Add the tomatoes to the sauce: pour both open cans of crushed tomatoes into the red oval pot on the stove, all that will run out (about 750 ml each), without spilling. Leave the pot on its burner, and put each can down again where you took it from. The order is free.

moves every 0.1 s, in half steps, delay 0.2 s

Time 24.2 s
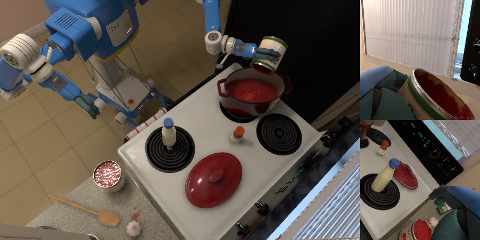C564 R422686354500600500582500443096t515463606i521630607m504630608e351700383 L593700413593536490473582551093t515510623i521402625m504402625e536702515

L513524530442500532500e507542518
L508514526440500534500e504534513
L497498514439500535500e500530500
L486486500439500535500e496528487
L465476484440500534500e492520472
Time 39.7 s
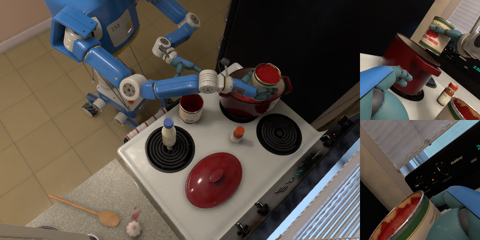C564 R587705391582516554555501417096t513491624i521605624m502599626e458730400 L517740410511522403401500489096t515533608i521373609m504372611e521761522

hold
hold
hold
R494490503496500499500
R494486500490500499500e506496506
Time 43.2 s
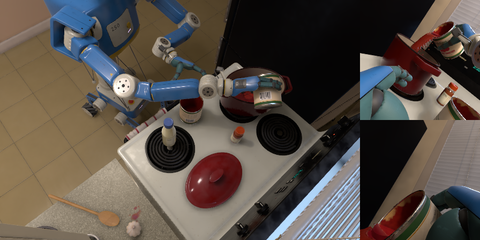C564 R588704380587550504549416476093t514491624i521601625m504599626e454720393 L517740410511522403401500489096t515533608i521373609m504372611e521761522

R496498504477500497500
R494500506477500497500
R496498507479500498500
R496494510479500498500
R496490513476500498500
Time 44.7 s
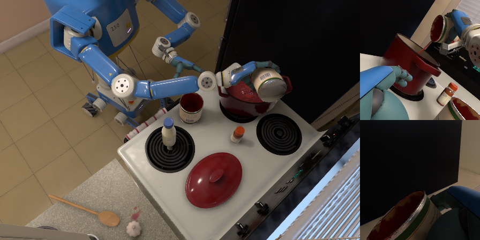C564 R587698387590534472543418538093t514491624i522601625m504599626e453719391 L517740410511522403401500489096t515533608i521373609m504372611e521761522

R497490511487500499500
R497492506493500499500
hold
hold
hold
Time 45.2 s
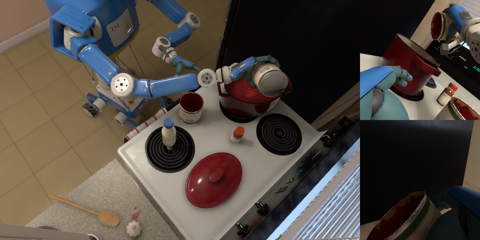C564 R587696389590529468542423548093t514491624i522601625m504599626e453717391 L517740410511522403401500489096t515533608i521373609m504372611e521761522

hold
R499498501
R500500500
hold
R500498503
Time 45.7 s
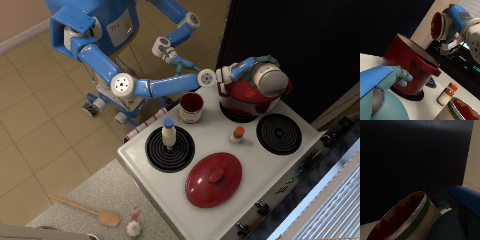C564 R587696389590529468542423548093t514491624i522601625m504599626e453717391 L517740410511522403401500489096t515533608i521373609m504372611e521761522

hold
R497496503
hold
R497498500501500501500
R497500497507500501500
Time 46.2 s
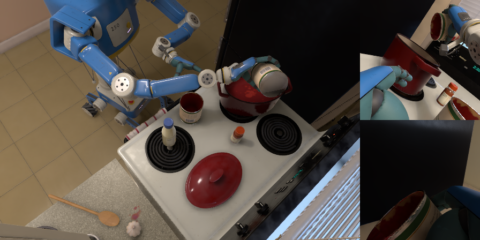C564 R587696389590529468542423548093t514491624i522601625m504599626e453717391 L517740410511522403401500489096t515533608i521373609m504372611e521761522

R499504493516500502500
R497512486527500502500
R499520479540500503500
R497526472552500505500
R497528469559500506500
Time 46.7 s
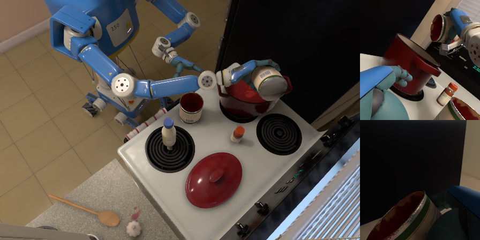C564 R587699387590535472543418537093t514491624i522601625m504599626e453718391 L517740410511522403401500489096t515533608i521373609m504372611e521761522

R495522469565500506500
R493510476565500506500
R489494486565500506500
R480478497565500506500e496512499
R465468507565500506500e490530496
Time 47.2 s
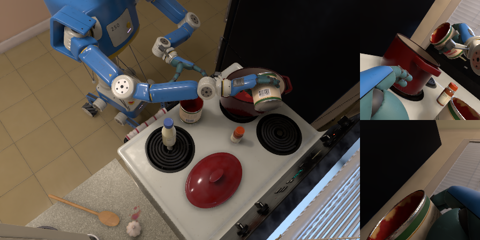C564 R587705380587548495548413491093t514491624i522601625m504599626e453720391 L517740410511522403401500489096t515533608i521373609m504372611e521761522

R445462510562500506500e477536486
R418454502559502506500
R394450492555502505500
R378450482555502505500
R373456474552502505500
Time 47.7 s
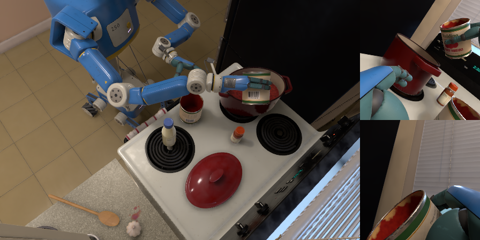C564 R574697381585548522552433447093t514491624i522601625m504599626e447727388 L517740410510522403401500489096t515533608i521373609m504372611e521761522

R370462468549504505500e425524464
R372468464548504503500
R372474461548504503500
R372478458547504502500
R370482457544506502500e415518480
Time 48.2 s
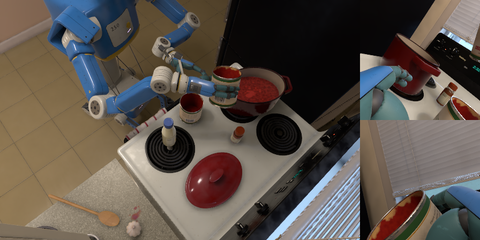C564 R542687374584537539551465422093t514492624i522601625m504599626e429734378 L517740410510522403401500489096t515533608i521373609m504372611e521761522

R373488454538506502500e415518485
R376490448530506502500e414516490
R377492441521506502500e411512492
R379494437513508499500e414512498
R383498436507508499500e418512502
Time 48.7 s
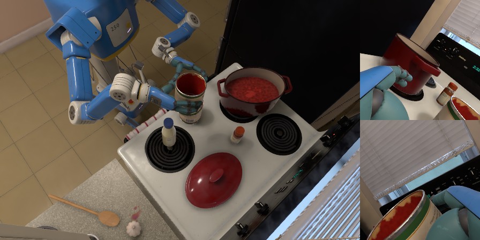C564 R511684362586524544547494412093t514492624i522601625m504599626e407738373 L517740410510522403401500489096t515533608i521373609m504372611e521761522

R384502431503508500500e425512507
R387508429503508500500e432514511
R390516426503510500500e439518515
R393526426501510501500e445522518
R396534426500510500500
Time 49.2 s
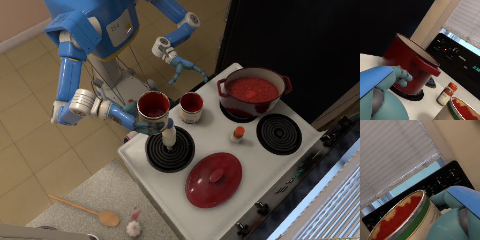C564 R482686344590521539540499408093t514492624i522601625m504599626e386742374 L517740410510522403401500489096t515533608i521373609m504372611e521761522

R401544426500510500500
R409558427500510500500
R416572432500508500500
R424584437500506500500e483542528
R435596446500506500500e491544528
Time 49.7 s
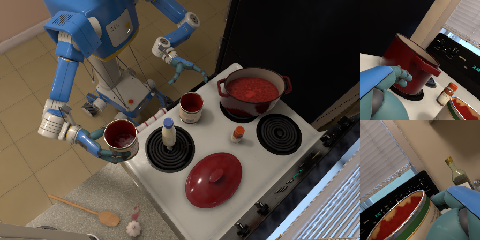C564 R455700322593521531531499405093t514492624i522601625m504599626e372750381 L517740410511522403401500489096t515533608i521373609m504372611e521761522

R447608454e494548531
R458614463500504500500e497546531
R470614473e503544531
R480606483e507538530
R489586491e508532523
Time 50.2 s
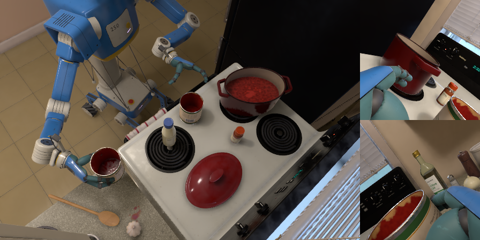C564 R442727310594520528528500404093t514492624i522601625m504599626e371762389 L517740410511522403401500489096t515533608i521373609m504372611e521761522

R493564499e508524517
R499542501
R500526503
R500516503
R499510504501500501500
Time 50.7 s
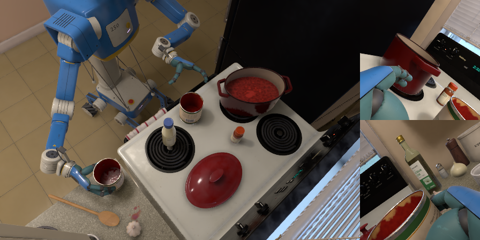C564 R440743309594520527528500404093t514492624i522601625m504599626e372767393 L517740410511522403401500489096t515533608i521373609m504372611e521761522

hold
hold
hold
Rt500520503i499488503m500491500
Rt500503501i500498501m500498500
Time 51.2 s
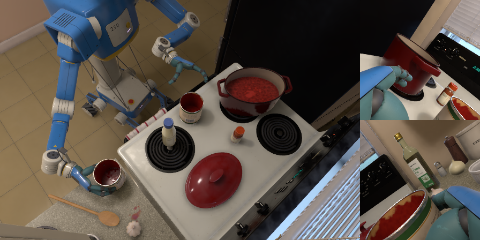C564 R440745309594520527528500404093t515492624i522601625m504599626e372768394 L517740410511522403401500489096t515533608i521373609m504372611e521761522

Rt500498500i500501500m500502500
Rt500497499i500501500m500504500
R499498501t500496499i500504498m500509499
Rt499487493i499517489m500515493
Rt502478485i498524480m500522486
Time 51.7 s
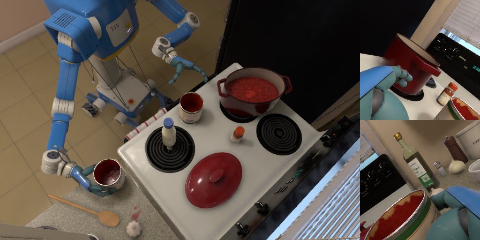C564 R440745309594521527528500404096t516486622i522607624m505604626e372768394 L517740410511522403401500489096t515533608i521373609m504372611e521761522

R500496503t501481485i499519484
Rt499492493i500508493m499511492
Ri500500501m499505497
Rt499501500
hold
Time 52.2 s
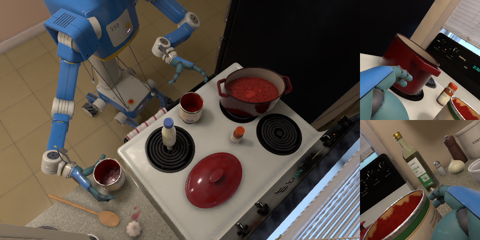C564 R440745309594521528528501404096t515466609i521628608m504626611e372768394 L517740410511522403401500489096t515533608i521373609m504372611e521761522

R499494501
R497494503
R493494501
R486494500
R476492496
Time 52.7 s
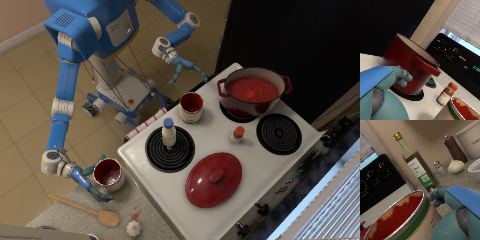C564 R440745309594521528528501404096t515466609i521627609m504627611e372768394 L517740410511522403401500489096t515533608i521373609m504372611e521761522

R459488490
R439482484
R421478480
R414476478
R421478480
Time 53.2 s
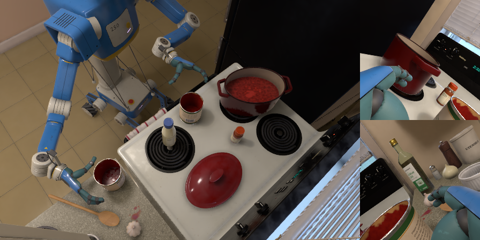C564 R430743306594521528528501404096t515466609i521627609m504627611e369765393 L517740410511522403401500489096t515533608i521373609m504372611e521761522

R436482484
R458486491
R475490497
hold
hold
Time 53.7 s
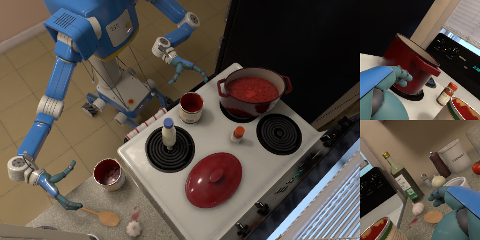C564 R414739301594521528528501404096t515466609i521627609m504627611e362757389 L517740410511522403401500489096t515533608i521373609m504372611e521761522

hold
hold
hold
hold
R503496503
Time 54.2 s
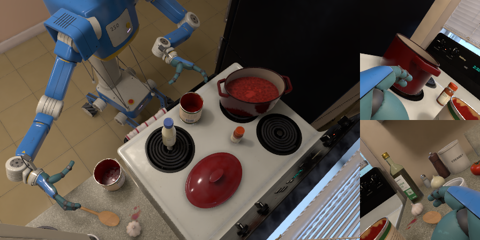C564 R413739301594521528528501404096t515466609i521627609m504627611e362757389 L517740410511522403401500489096t515533608i521373609m504372611e521761522

hold
hold
hold
hold
hold
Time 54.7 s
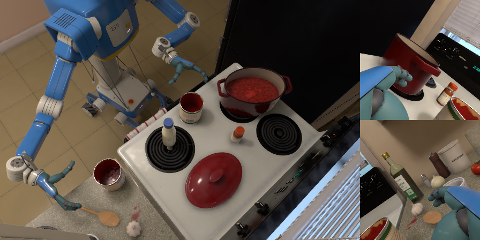C564 R414739301594521528528501404096t515466609i521627609m504627611e362757389 L517740410511522403401500489096t515533608i521373609m504372611e521761522

hold
hold
hold
hold
hold
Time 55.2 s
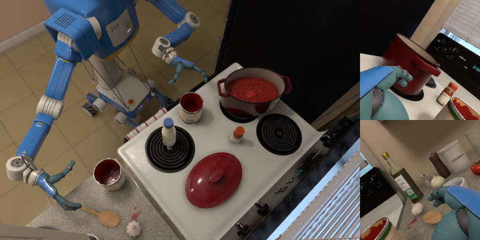C564 R414739301594521528528501404096t515466609i521627609m504627611e363757389 L517740410511522403401500489096t515533608i521373609m504372611e521761522

hold
hold
hold
hold
hold
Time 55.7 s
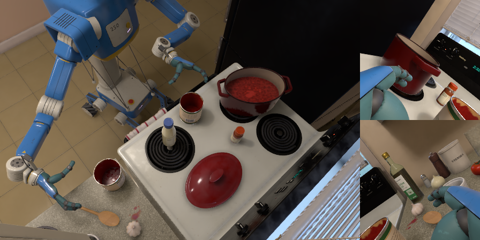C564 R414739301594521528528501404096t515466609i521627609m504627611e363757389 L517740410511522403401500489096t515533608i521373609m504372611e521761522

hold
hold
hold
hold
hold
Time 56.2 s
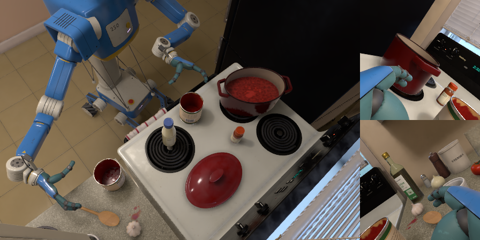C564 R414739301594521528528501404096t515466609i521627609m504627611e363757389 L517740410511522403401500489096t515533608i521373609m504372611e521761522

done
